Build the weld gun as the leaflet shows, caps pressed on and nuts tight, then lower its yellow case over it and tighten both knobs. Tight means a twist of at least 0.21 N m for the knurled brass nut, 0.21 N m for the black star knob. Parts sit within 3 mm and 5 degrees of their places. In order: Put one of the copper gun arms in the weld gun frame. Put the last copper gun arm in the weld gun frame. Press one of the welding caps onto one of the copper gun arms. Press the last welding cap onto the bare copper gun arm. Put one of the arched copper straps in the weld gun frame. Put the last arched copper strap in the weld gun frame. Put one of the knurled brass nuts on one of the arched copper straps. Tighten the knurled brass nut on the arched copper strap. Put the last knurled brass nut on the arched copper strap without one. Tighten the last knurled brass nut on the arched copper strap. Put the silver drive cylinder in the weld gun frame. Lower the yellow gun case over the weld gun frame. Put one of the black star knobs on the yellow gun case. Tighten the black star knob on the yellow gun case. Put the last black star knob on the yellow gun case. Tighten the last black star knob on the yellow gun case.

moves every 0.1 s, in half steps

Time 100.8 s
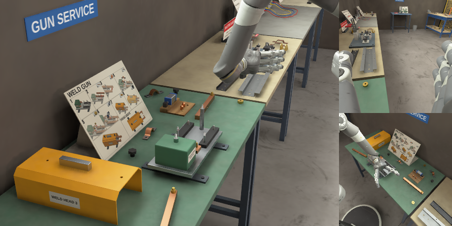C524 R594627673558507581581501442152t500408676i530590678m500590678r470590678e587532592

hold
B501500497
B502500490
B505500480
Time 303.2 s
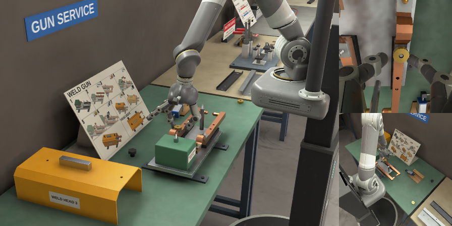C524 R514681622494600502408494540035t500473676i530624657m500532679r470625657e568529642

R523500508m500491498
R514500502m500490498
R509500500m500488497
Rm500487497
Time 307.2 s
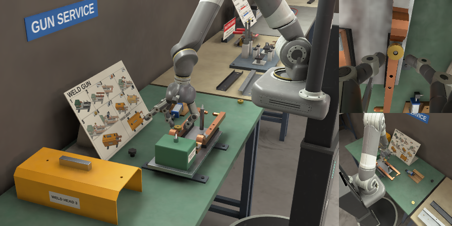C524 R511681624494600502405494529035t500469676i530624657m500528678r470625657e567530645

R494500489500454500500
R495500487500454500500
R495500487500456500500
R496500489500462500500
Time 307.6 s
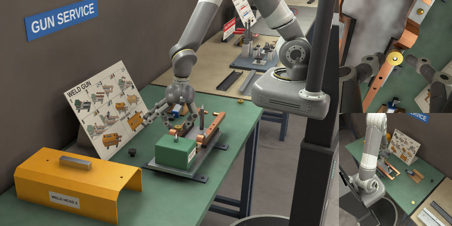C524 R510681621494600500400494495036t500469676i530624657m500528678r470625657e565531647

R498500495500478500500
hold
hold
Rt500504500m500496500
Rt500505500m500490500
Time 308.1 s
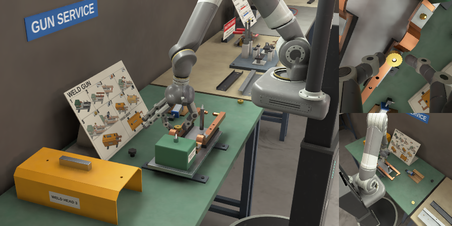C524 R510681621494600500401494489033t500471676i530624657m500527678r470625657e565532648

Rt500505500m500495500
Rt500499500m500495500
Rt500504499m500495499r500499501
Rt500512496i500495504m500483494r500494505
Rt500520493i500493506m500473488r500493506
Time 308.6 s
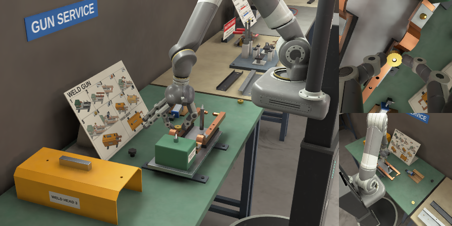C524 R510681621494600500401494489024t500473676i530622659m500520678r470622659e565532648

Rt500522492i500493506m500471486r500493506
R500500500500502500500t500522492i500492506m500470486r500492506
R501500498500514500500i500492506r500492506
R501500498498530499500i500492506r500492506
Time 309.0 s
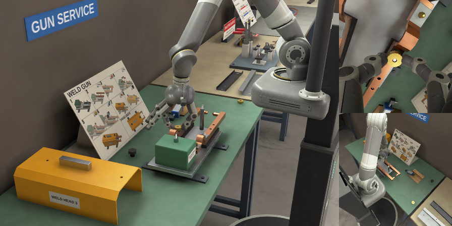C524 R510681621494600500400494497022t500474676i530613666m500520677r470613666e565532648

R501500498498544499500i500492505r500492505
R501500498500556500500i500492505r500492505
R501500498500562500500i500493504r500492505
R501500498500564500500i500493504r500492504
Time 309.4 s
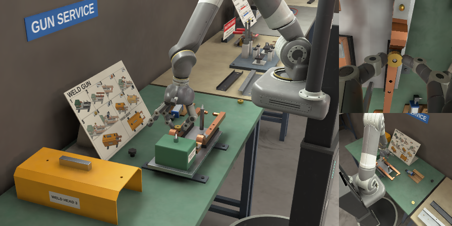C524 R510681621495600502408495538023t500474676i530604672m500520677r470604672e566531643

R501500498500564500500
R501500498500560500500i500495502r500496502
R501500498500536500500i500496502r500495502
R501500498500514500500
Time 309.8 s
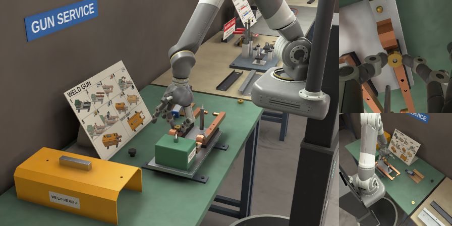C524 R510681621496600503425495566023t500475675i530598675m500521678r470597675e566531638

Ri500496501
hold
Rt500516494i500499500m500476490
R501500498500500500500t500505498i500502500m500492497
R501500498500492500500t500499500i500503499m500501500
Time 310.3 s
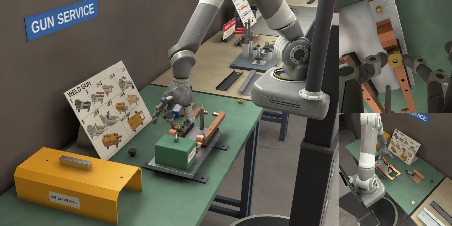C524 R510681621496600503425495566023t500474675i530596676m500521678r470595676e566531638

R500500500500468500500t500498500m500502500
R500500500500442500500t500496500m500502500e496500529
R501500503500428500500t500495500m500503500
R501500503500424500500
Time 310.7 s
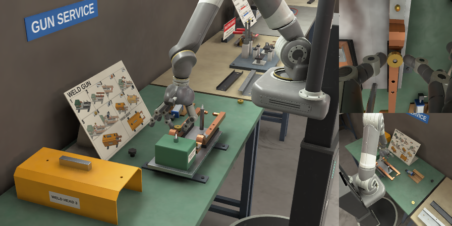C524 R510681621495600502406494533030t500471676i530597675m500525678r470595676e566531643

R500500500500428500500t500499500i500505498m500504500r500506497
R500500500500438500500i500516491r500516491
R499500502500464500500i500519488r500517491
R499500502500488500500i500516489r500516490
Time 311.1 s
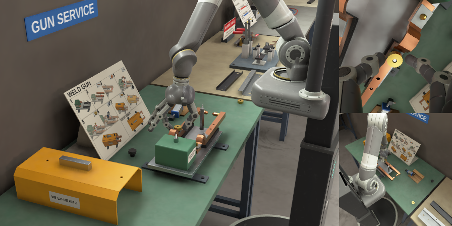C524 R510681621494600499401494489035t500470676i530610668m500528678r470607670e565532649

R500500500i500513490r500514490
Ri500509493r500512491
Rt500504500i500507495m500496500r500509492
Rt500510500m500495500
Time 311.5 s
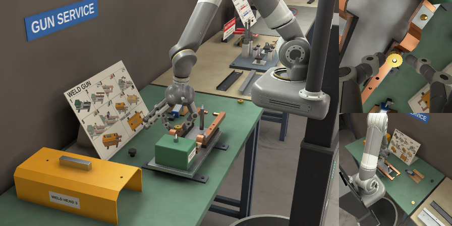C524 R510681621494600499401494488034t500470676i530624658m500528678r470624658e565532649

Rt500504500m500495500
Rt500499500m500495500
Rm500495500
Rt500506498i500501499m500494498r500505496
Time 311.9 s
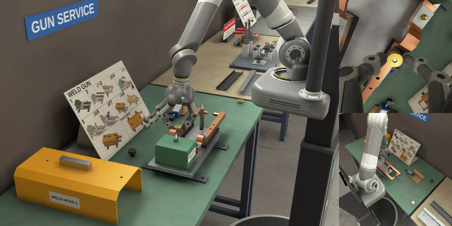C524 R510681621494600499401494488028t500472676i530623658m500523678r470619662e565532649

Rt500515496i500498502m500484494r500502498
Rt500523492i500494505m500474488r500498502
R500500500500502500500t500523491i500491507m500471486r500493505
R500500500500516500500t500523491i500491507m500470486r500493506
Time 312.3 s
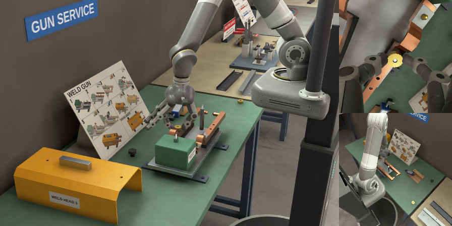C524 R510681621494600499401494489023t500475675i530616664m500521678r470617664e565532649

R500498500500532500500i500494505r500493505
R501498498500544500500t500522492i500497502r500492505
R499498497500554500500r500492505
R498498499500560500500t500521492i500498501r500493504
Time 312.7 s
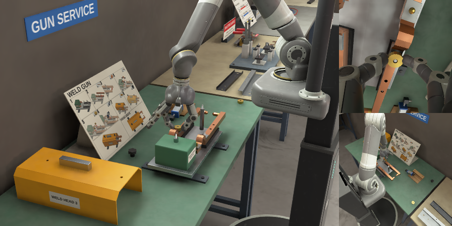C524 R510681621495600501402495521023t500475675i530609670m500521678r470607670e565531644

R500500500499564502500i500497502r500493504
R499500502500566500500
R502498505500560500500i500496502r500495502
R504500506500538500500i500498501r500496502
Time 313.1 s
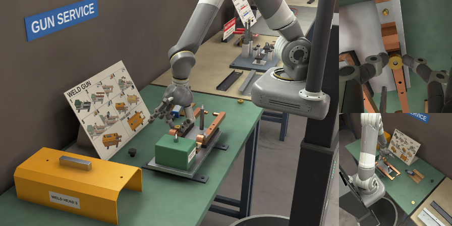C524 R509681620495600503422494563021t500476675i530606672m500521678r470600674e566531639

hold
Ri500497501r500496502
hold
Rt500514495i500498501m500478491r500499500
R509500510t500505499i500502499m500492498r500501499
